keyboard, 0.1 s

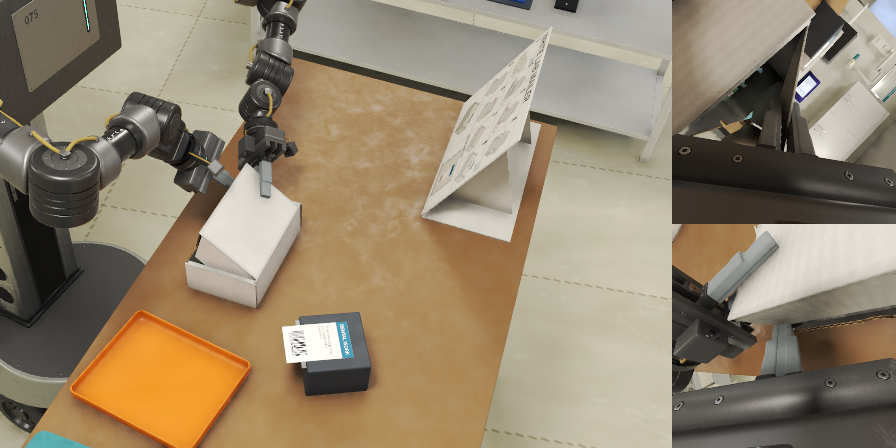R -126 1141 1213, 55 78 29, -29 50 -82, 0. L -58 1133 1180, 9 32 -94, 52 -83 -23, 8. Base. Camera 2067, 5 71 70, 100 -7 0

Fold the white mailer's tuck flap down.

R> f2 s2 L> a1 f2 k1 l2 x7
